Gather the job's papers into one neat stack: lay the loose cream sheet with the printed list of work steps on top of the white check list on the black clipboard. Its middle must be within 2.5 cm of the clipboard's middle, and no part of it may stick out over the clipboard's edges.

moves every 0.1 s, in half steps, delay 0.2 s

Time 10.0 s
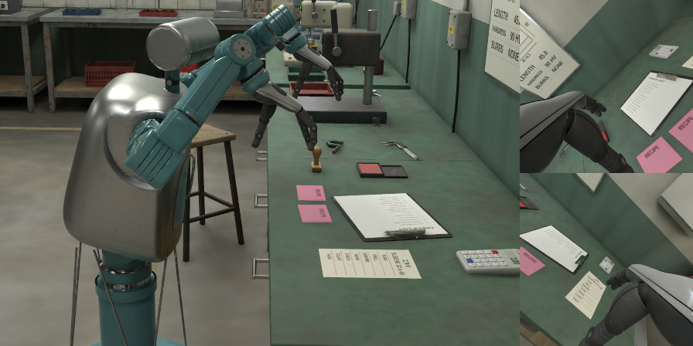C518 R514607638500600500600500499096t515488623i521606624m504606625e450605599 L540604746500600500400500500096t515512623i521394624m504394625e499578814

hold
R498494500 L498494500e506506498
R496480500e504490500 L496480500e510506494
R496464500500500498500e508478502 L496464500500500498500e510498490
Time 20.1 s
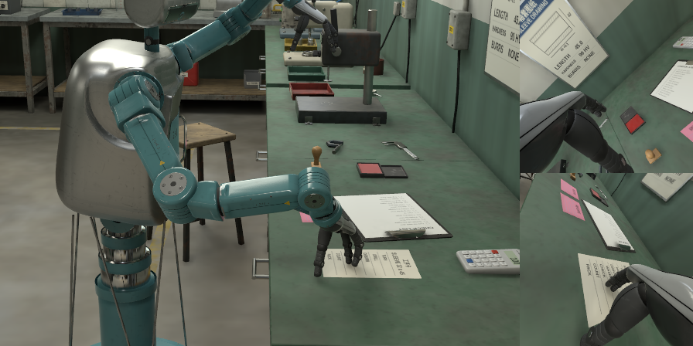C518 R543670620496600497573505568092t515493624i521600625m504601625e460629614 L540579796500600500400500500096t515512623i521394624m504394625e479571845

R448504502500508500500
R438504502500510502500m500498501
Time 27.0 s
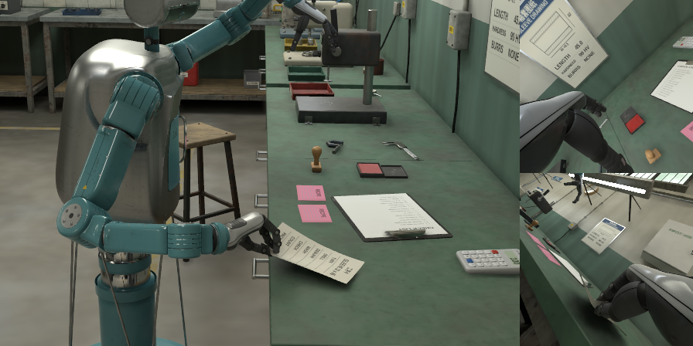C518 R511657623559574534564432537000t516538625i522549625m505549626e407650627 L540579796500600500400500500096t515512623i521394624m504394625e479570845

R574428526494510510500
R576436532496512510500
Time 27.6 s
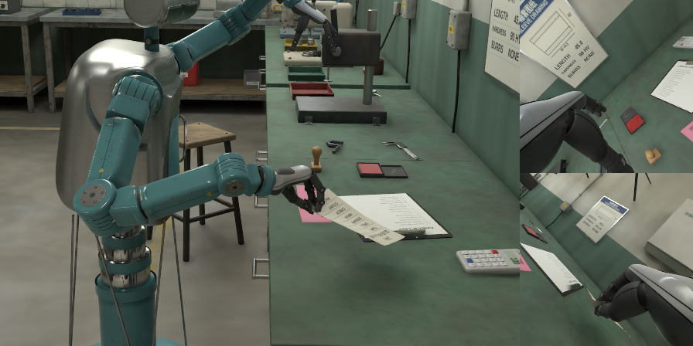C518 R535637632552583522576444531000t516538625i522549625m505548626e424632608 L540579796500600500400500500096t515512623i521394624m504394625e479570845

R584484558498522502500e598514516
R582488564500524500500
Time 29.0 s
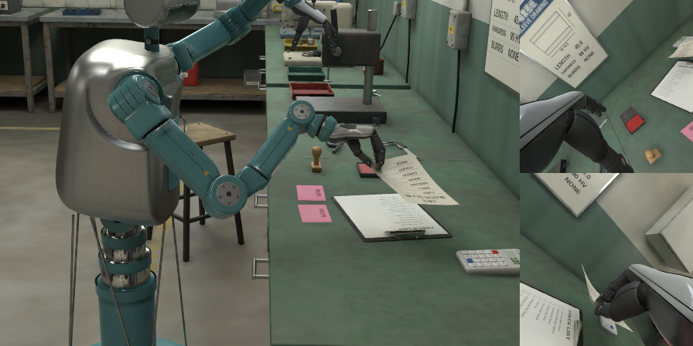C518 R574634695552585487582447478000t516538625i522549625m505548626e484644662 L540579796500600500400500500096t515512623i521394624m504394625e479571845

R504506594500524500500e526468594
R500506584500520500500e520466584
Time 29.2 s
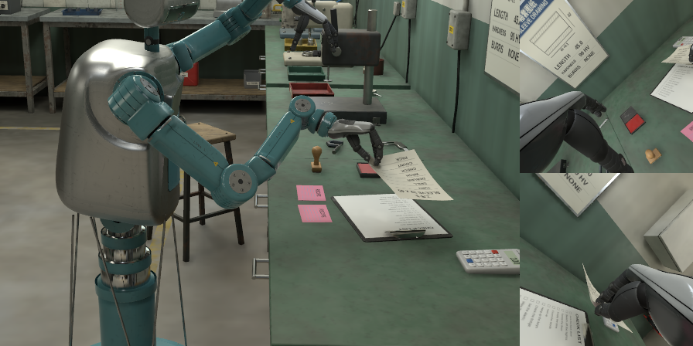C518 R575635705551584481579446471000t516538625i522549625m505548625e489640671 L540579796500600500400500500096t515512623i521394624m504394625e479571845

R498504566500514498500e518466558
R498502546500510498500e516468536
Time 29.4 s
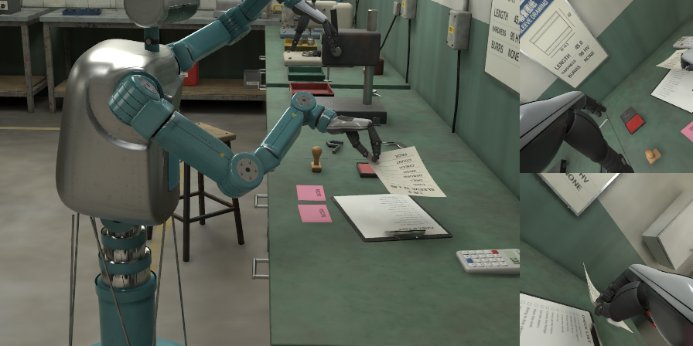C518 R575635712549584478577446466000t516538625i522549625m505548625e490638676 L540579796500600500400500500096t515512623i521394624m504394625e479570845

R500502524500506500500e510480520
hold
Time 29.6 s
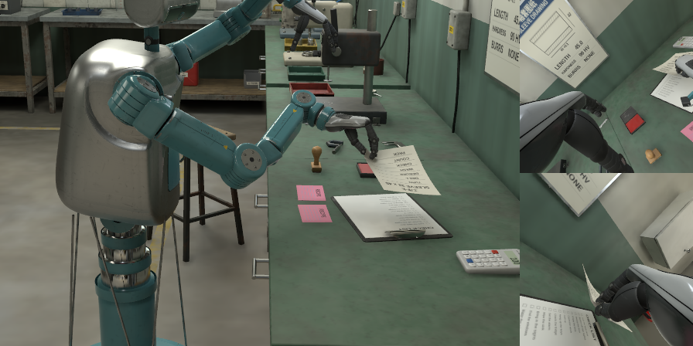C518 R575636720549584475574445461000t516538625i522549625m505548625e492633684 L540579796500600500400500500096t515512623i521394624m504394625e479570845

R500500502
hold
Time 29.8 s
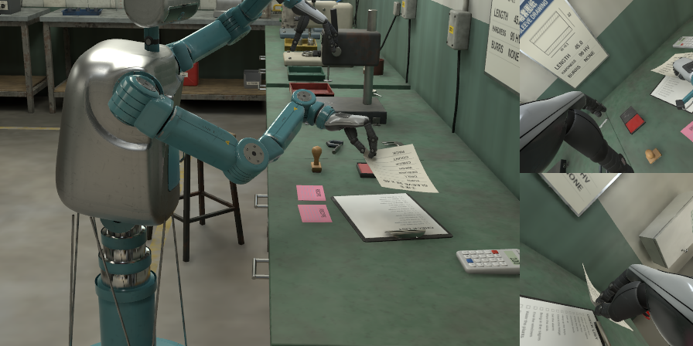C518 R575636721548584474574445461000t516538625i522549625m505548625e493632685 L540579796500600500400500500096t515512623i521394624m504394625e479571845

hold
hold
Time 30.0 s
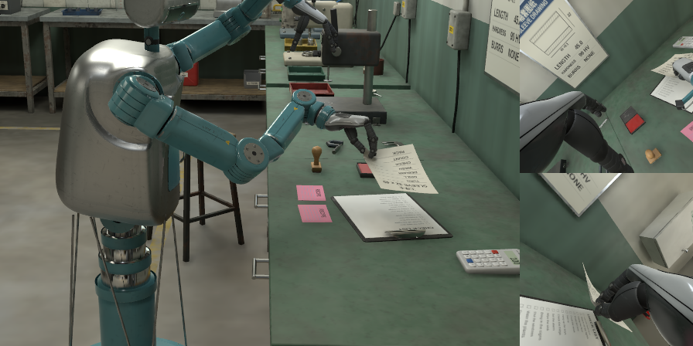C518 R575636721548584474574445461000t516538625i522549625m505548625e493632686 L540579796500600500400500500096t515512623i521394624m504394625e479571845

hold
R498520500498500496500e500504490
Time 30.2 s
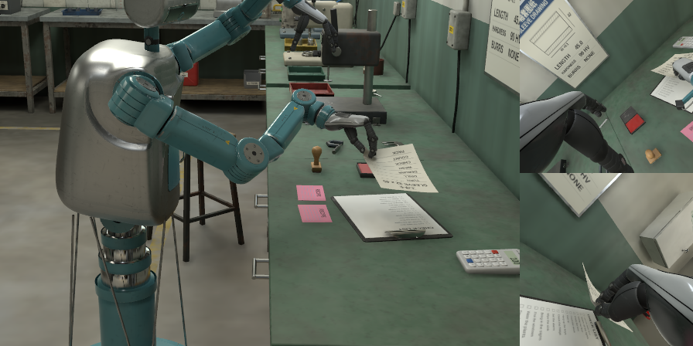C518 R575636721548584474574445461000t516538625i522549625m505548625e493632686 L540579796500600500400500500096t515512623i521394624m504394625e479571845

R496540502496498492500e498508482
R494558502492498488500e498510478
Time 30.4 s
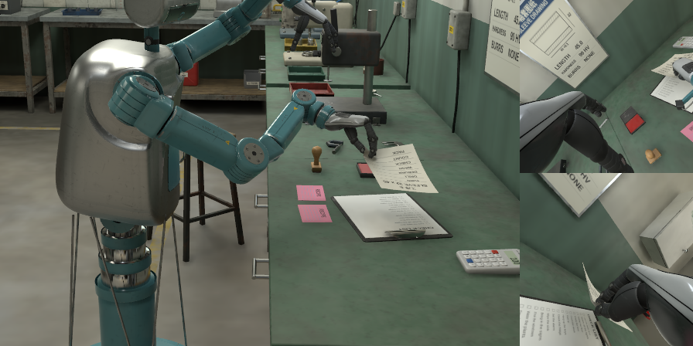C518 R574637721549583474573444461000t516538625i522549625m505548625e493632685 L540579796500600500400500500096t515512623i521394624m504394625e479571845

R492570504492500486500e498508480
R490578506494500486500e494512490
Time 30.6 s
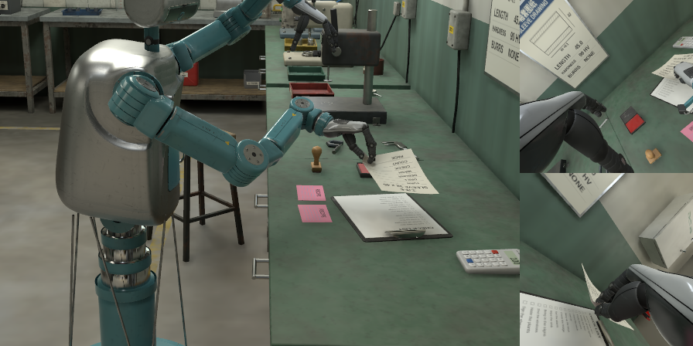C518 R574643721553580472571440463000t516538625i522549625m505548625e492633682 L540579796500600500400500501096t515512623i521394624m504394625e479570845

R490576506496500490500e488518500
R488566506496500494500e488516504
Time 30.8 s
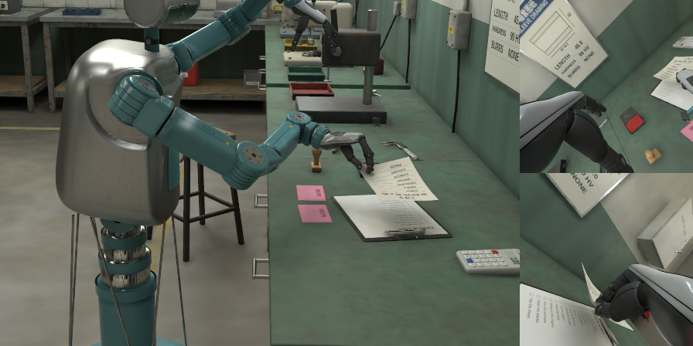C518 R573649721556577470568436464000t515538625i522549625m505548625e492634681 L540579796500600500400500500096t515512623i521394624m504394625e479571845

R488554506498498496500e494508504
R490538506e498502504
